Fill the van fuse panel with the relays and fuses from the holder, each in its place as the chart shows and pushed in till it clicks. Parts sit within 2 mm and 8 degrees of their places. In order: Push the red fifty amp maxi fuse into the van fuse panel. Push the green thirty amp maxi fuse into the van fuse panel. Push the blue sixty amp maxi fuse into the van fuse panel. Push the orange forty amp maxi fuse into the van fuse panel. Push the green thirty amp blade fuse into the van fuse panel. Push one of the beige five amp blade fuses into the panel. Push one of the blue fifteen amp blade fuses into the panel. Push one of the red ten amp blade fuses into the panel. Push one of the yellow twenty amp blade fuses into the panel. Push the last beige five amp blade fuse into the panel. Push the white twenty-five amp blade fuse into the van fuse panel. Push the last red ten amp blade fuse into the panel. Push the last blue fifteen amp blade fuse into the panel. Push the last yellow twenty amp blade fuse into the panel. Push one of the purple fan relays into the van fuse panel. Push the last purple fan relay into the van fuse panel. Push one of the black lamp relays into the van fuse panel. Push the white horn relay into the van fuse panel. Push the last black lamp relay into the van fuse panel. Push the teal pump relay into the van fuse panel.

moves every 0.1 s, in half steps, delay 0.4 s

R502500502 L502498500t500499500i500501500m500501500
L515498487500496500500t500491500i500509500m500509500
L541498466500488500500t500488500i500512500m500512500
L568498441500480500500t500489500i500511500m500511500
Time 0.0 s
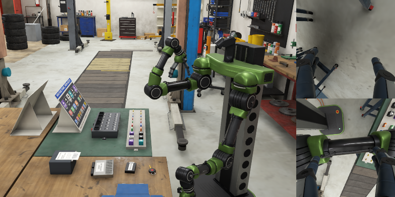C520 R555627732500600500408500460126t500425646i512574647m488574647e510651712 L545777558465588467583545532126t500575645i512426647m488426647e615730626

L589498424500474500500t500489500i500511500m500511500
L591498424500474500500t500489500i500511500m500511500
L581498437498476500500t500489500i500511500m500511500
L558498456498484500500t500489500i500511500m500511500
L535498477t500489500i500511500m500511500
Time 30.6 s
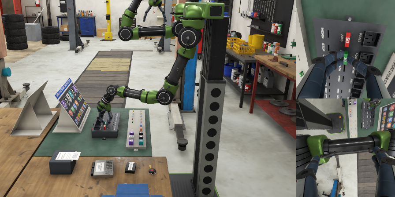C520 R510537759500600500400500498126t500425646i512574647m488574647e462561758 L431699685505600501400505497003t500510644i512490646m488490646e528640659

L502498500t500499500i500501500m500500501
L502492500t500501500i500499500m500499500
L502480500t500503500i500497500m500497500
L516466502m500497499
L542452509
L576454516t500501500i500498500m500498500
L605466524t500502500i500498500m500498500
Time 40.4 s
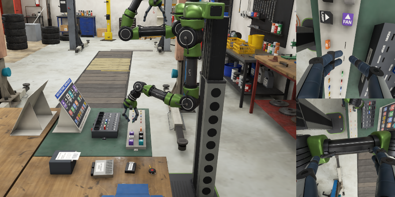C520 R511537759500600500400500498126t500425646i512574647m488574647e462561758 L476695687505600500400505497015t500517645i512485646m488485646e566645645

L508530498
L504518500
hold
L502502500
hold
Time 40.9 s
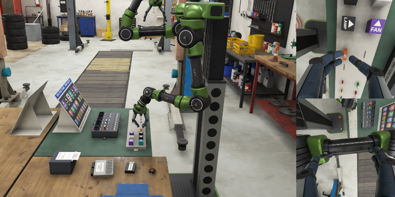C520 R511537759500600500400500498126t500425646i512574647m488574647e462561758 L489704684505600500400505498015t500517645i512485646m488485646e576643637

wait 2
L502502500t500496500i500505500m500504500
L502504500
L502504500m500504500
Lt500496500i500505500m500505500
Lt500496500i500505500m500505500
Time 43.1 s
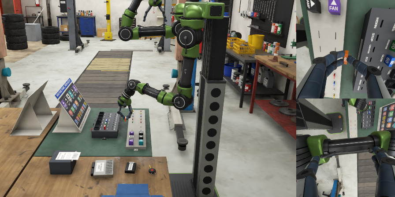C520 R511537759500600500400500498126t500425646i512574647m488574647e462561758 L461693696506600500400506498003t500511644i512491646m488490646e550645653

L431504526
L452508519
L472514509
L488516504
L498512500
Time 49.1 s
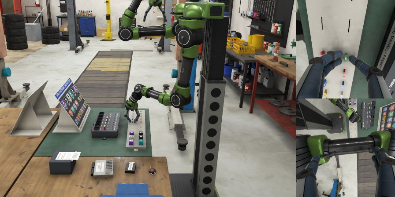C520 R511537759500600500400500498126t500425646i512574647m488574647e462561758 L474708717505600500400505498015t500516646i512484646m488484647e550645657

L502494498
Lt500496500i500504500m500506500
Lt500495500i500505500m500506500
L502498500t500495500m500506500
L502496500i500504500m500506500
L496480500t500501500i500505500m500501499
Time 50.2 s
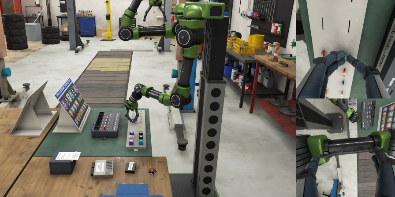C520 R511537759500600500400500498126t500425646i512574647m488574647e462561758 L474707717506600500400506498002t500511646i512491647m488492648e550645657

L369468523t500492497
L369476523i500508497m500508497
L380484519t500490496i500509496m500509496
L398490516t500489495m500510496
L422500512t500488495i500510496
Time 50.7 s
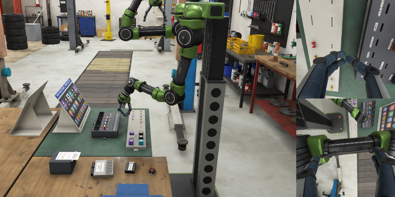C520 R511537759500600500400500498126t500425646i512574647m488574647e462561758 L458697719506600500400506498000t500508644i512491647m488493647e539642665

L444506509
L468514505
L486518502t500491496i500509496m500508496
Lt500493497i500507497m500507497
hold
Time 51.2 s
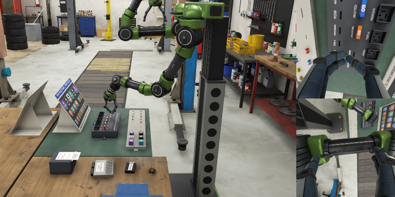C520 R511537759500600500400500498126t500425646i512574647m488574647e462561758 L435694724506600500400506498000t500509645i512491646m488493647e520634675

hold
L502500498
hold
hold
L504502498500516502500
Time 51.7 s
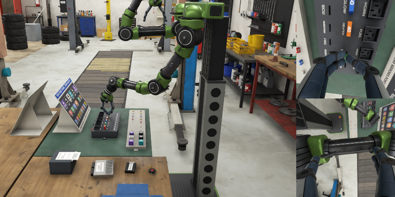C520 R511537759500600500400500498126t500425646i512574647m488574647e462561758 L430697725506600500400506498000t500509645i512491647m488493647e517631677

L504506496500528502500
L504510496500528502500
L504512496502516500500
hold
L502504498
Lt500491497i500507497
Lt500490496i500508496m500508496
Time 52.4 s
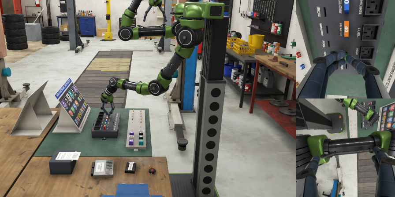C520 R511537759500600500400500498126t500425646i512574647m488574647e462561758 L431698724505600499401505509000t500509645i512491647m488493647e518632676

Lt500489495i500509496m500509496
Lt500488495
L504504500t500482491i500514494m500514494
L504512500t500479489i500516492m500517492
L506520500t500479488
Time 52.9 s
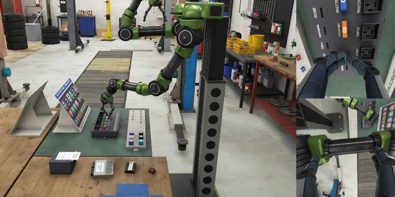C520 R511537759500600500400500498126t500425646i512574647m488574647e462561758 L430700724505600500401505512000t500509645i512492646m488493647e518632675

L508526498i500516492
L508528498t500480489m500517491
hold
L508520498
L508512498
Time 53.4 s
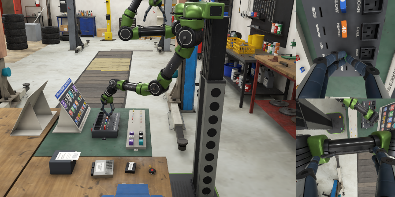C520 R511537759500600500400500498126t500425646i512574647m488574647e462561758 L430700724505600500401505512000t500508644i512493645m488494646e517632676

L508502500
L508496500
L506494500
L506494500
hold
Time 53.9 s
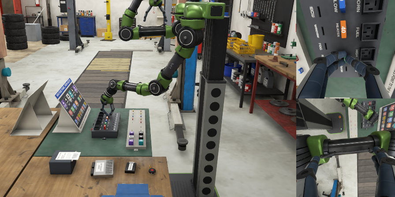C520 R511537759500600500400500498126t500425646i512574647m488574647e462561758 L430701724504600500401504512000t500507643i512493645m488494646e517632676

hold
hold
hold
L506496500500500500500t500484492i500511495m500513494
Lt500494498i500504499m500504499
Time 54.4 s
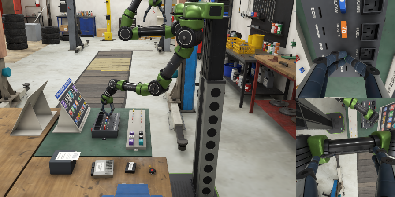C520 R511537759500600500400500498126t500425646i512574647m488574647e462561758 L430701724505600500401505512000t500508644i512494645m488494646e517632675

L506486500t500501500i500499500m500499500
L510474504t500502500i500498500m500498500
L530464521500498500500t500502499i500497499m500496499
L553462539500496500500t500502499i500496500m500495500
L579472560500494500500t500504500i500494500m500493500
L596484572500494500500t500505501i500495501m500494501
L606494580500494500500i500496501
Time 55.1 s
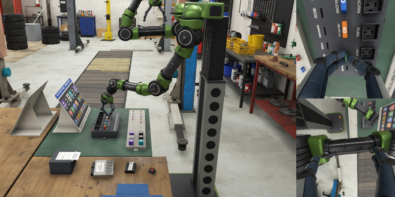C520 R511537759500600500400500498126t500425646i512574647m488574647e462561758 L431699724505600500401505512002t500511645i512492646m488493646e518633675

L610500582500492500500i500497501
L612506584500492500500
L610508584500492500500m500499500
L610512582500492498500
L610516582500492498500
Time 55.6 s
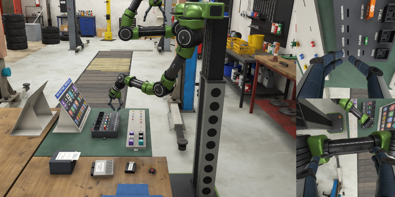C520 R511537759500600500400500498126t500425646i512574647m488574647e462561758 L446694736505600500400505508013t500516645i512486646m488486646e526635677

L610520582500492500500
L606524580500494500500
L594526570500494500500
L579528558
L557534539502496498500
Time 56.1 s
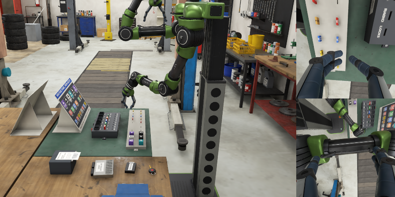C520 R511537760500600500400500498126t500425646i512574647m488574647e462561758 L468696753505600500400505502015t500516645i512484646m488484647e534636683

L535536525
L516532510
L508526502
L504516498
L502508498
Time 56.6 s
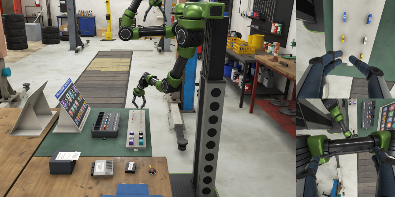C520 R511537760500600500400500498126t500425646i512574647m488574647e462561758 L486702767505600500400505499015t500516645i512484646m488484647e538634690

hold
hold
hold
L502502498t500497500i500504500m500504500
L502504498500500502500t500496500i500505500m500505500
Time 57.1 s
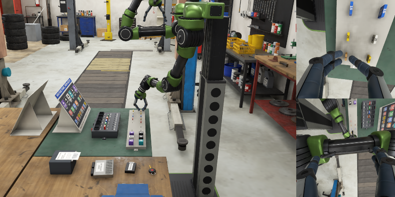C520 R511537759500600500400500498126t500425646i512574647m488574647e462561758 L488707769505600500400505498015t500516645i512484646m488484647e538633692

Lm500505500
Lt500496500i500505500m500505500
Lt500496500i500505500m500505500
L500496498t500496500i500505500m500505500
L496480496t500501500i500505500m500506500
L486462490t500497499i500502499m500503499
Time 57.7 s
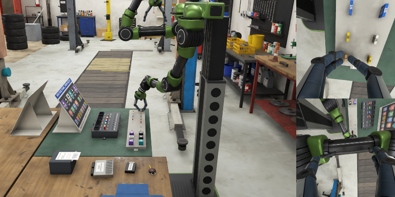C520 R511537760500600500400500498126t500425646i512574647m488574647e462561758 L488708769505600500400505498008t500513645i512488647m488488647e538633692

L459450473t500492496i500505497m500505497
L431448454t500486494i500507496m500507496
L405456440t500487494i500508496m500508496
L391462434i500509496m500509496
L386470429i500510496
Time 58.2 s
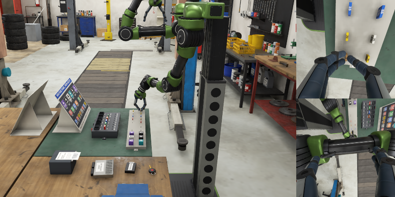C520 R511537760500600500400500498126t500425646i512574647m488574647e462561758 L487706769505600500400505498002t500512646i512493647m488493647e538633692

L386474429
L386480427
L384484427
L384488425
L386492427
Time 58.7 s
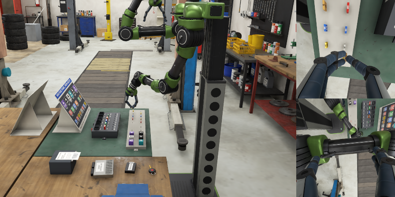C520 R511537759500600500400500498126t500425646i512574647m488574647e462561758 L469697758505600501400505498000t500509644i512492646m488493647e533634687

L397494436
L413500444
L433504457
L453508467
L472514479
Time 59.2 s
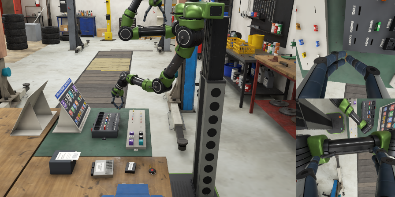C520 R511537760500600500400500498126t500425646i512574647m488574647e462561758 L445694743505600501400505498000t500509644i512492646m488493647e522631684

L488516490
L496512496
hold
hold
hold
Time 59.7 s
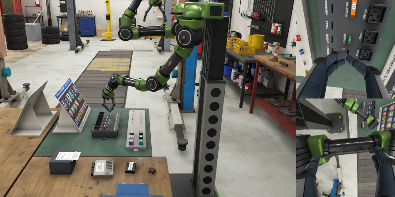C520 R511537759500600500400500498126t500425646i512574647m488574647e462561758 L431696735505600500400505498000t500509644i512492646m488493647e514628683

L504504498500502500500
L504508498498504500500
L504512498
L502510498
L502508498
hold
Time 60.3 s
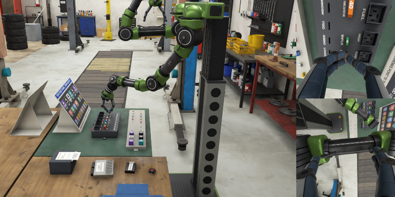C520 R511537760500600500400500498126t500425646i512574647m488574647e462561758 L430697734505600500400505498000t500509644i512492646m488493647e513627683

hold
hold
L502506498t500487494i500512495m500512495
L504516498t500481490i500517492m500517492
L504522498t500480489i500517491m500517491
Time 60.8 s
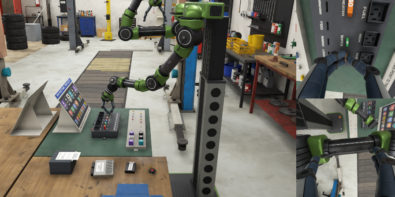C520 R511537760500600500400500498126t500425646i512574647m488574647e462561758 L430700734505600499400505500000t500509644i512492646m488493647e513627683

L506528498
L506528498t500481490
L506524498
L506516498500500498500
L504506498
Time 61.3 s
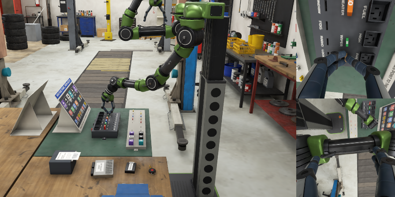C520 R511537759500600500400500498126t500425646i512574647m488574647e462561758 L430701735504600500400504500000t500508644i512493646m488493646e513627684

L504500498
L504494498
L504494498
hold
hold
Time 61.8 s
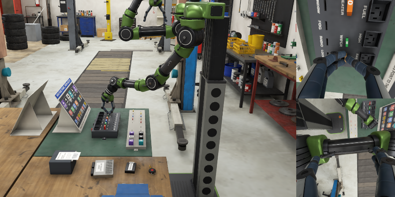C520 R511537759500600500400500498126t500425646i512574647m488574647e462561758 L430701734505600500400505500000t500508643i512492645m488493646e512626684

hold
Lt500490495i500509496m500509496
Lt500499500i500499500m500500501
L502486498t500501500i500498500m500498500
L508474500t500502500i500497500m500497500
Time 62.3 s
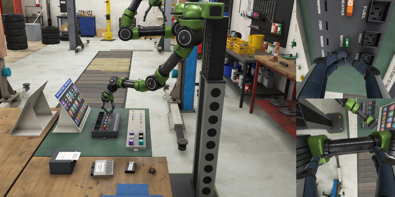C520 R511537760500600500400500498126t500425646i512574647m488574647e462561758 L430700734505600500400505500000t500509644i512493646m488493646e513627683

L532464503t500503499i500497500m500496499
L564464507t500504500i500495500m500495500
L596474512i500495500m500495500
L618486515500498500500t500503501
L632496515t500503501m500497500
L636504517i500498501m500498501
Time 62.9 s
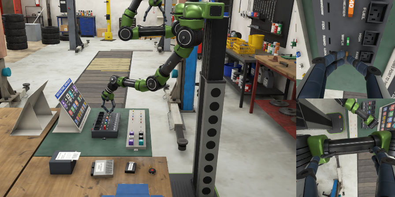C520 R511537760500600500400500498126t500425646i512574647m488574647e462561758 L431697735505600500400505500004t500511644i512490646m488490646e514628683

L636510517t500502501
L634516517500498498500
L634522517
L630526517
L614530515
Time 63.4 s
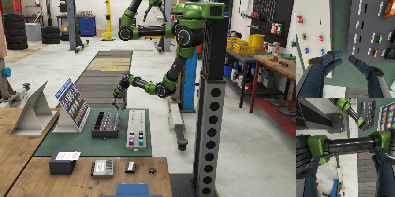C520 R511537759500600500400500498126t500425646i512574647m488574647e462561758 L454694738504600500400504499014t500516645i512485646m488485646e530637677

L594534512
L564536507
L540538505
L518534500
L508528500
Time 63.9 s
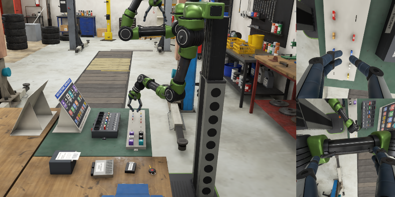C520 R511537759500600500400500498126t500425646i512574647m488574647e462561758 L480699742505600500400505498016t500517646i512484647m488484647e544642670

L502516498
L502508498
hold
hold
hold
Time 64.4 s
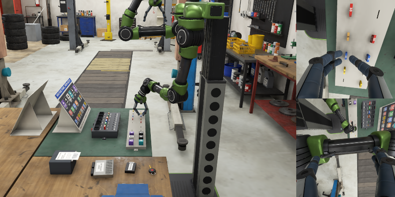C520 R511537759500600500400500498126t500425646i512574647m488574647e462561758 L489706743505600500400505498016t500517646i512484647m488484647e547643669

L500502500t500496500i500505500m500505500
L500504500t500495500m500506500
Lt500495500i500505500
Lt500495500i500506500m500506500
Lt500495500i500505500m500506500
L502496498t500495500i500506500m500506500
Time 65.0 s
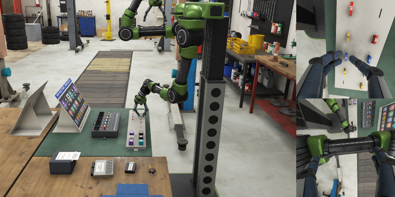C520 R511537759500600500400500498126t500425646i512574647m488574647e462561758 L489708743505600500400505498015t500517646i512484647m488485647e547643669

L498480492t500499499i500502499m500502499
L490462480t500494497i500505497m500505497
L471452451t500489494i500508495m500508495
L454452421t500486493i500510495m500510495
L438460395t500487494i500509496
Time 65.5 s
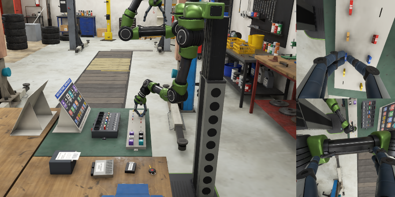C520 R511537759500600500400500498126t500425646i512574647m488574647e462561758 L488708743505600500400505498002t500511646i512491647m488492648e546643669

L431466384
L427472378
L427478378
L425480378
L425484378
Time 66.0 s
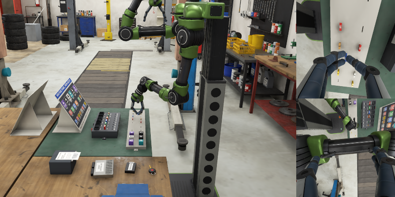C520 R511537760500600500400500498126t500425646i512574647m488574647e462561758 L482700733505600500400505498000t500509645i512492646m488493646e548644663

L425486376
L425490376
L427492376
L427494380
L432498388
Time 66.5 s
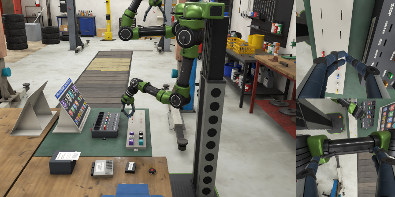C520 R511537759500600500400500498126t500425646i512574647m488574647e462561758 L466695708506600500400506498000t500509645i512492646m488493646e549645656

L440500403
L454504423
L467508443
L481514466
L492518484
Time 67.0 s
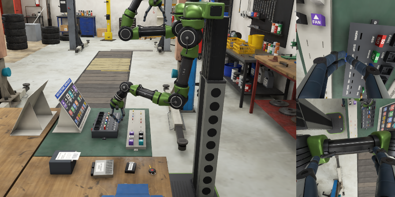C520 R511537759500600500400500498126t500425646i512574647m488574647e462561758 L451694683506600500400506498000t500509645i512492646m488493646e546645654

hold
L502508500
L502502500
hold
hold
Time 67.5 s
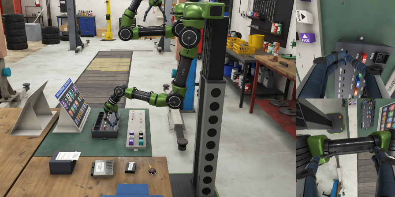C520 R511537759500600500400500498126t500425646i512574647m488574647e462561758 L443696672505600500400505498000t500509645i512492646m488493646e542644653

L502504500
L502508500500502500500
L502512500
L502512500
hold
hold
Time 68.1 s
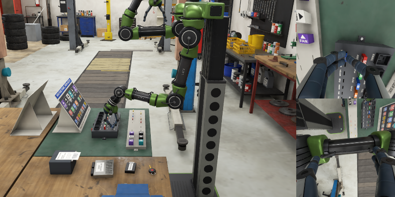C520 R511537759500600500400500498126t500425646i512574647m488574647e462561758 L443698672505600500400505498000t500509645i512492646m488493646e543644653

hold
hold
L502508498t500483491i500514494m500514493
L504516498t500479489i500517492m500517492
L504524500
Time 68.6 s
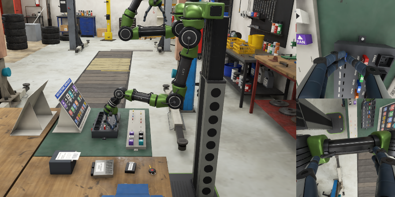C520 R511537759500600500400500498126t500425646i512574647m488574647e462561758 L443700672505600500400505499000t500509645i512492646m488493646e543644653

L506526500m500517492
L506528500
L506524498
L506516498
L504506498
L504500498
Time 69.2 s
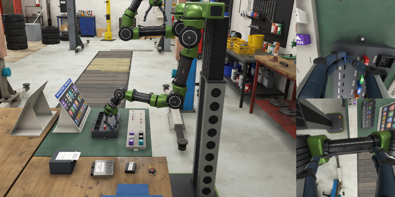C520 R511537759500600500400500498126t500425646i512574647m488574647e462561758 L443701672505600500400505499000t500508644i512492646m488493646e543644653

L504494498
L504494498
hold
hold
hold
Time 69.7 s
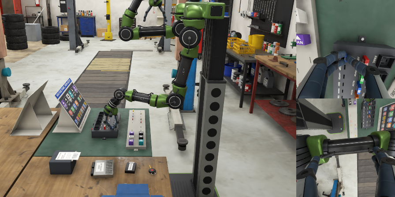C520 R511537759500600500400500498126t500425646i512574647m488574647e462561758 L443701672505600500400505499000t500508644i512492646m488493646e542644653

hold
hold
Lt500489495i500509496m500509496
Lt500500499i500501500m500501500
L502486500t500501500i500499500m500499500
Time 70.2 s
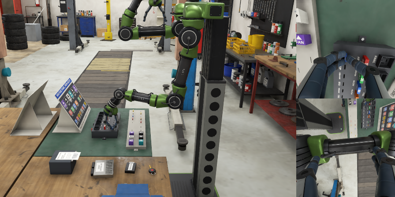C520 R511537759500600500400500498126t500425646i512574647m488574647e462561758 L443700672505600500400505499000t500509644i512493646m488493646e543644653

L506472504t500502500i500497500m500497500
L525464525t500502500i500496500m500496500
L551464549t500505500i500494500m500493500
L576476574i500494500m500494500
L592486588m500495500
L600496596t500502500
L602504598
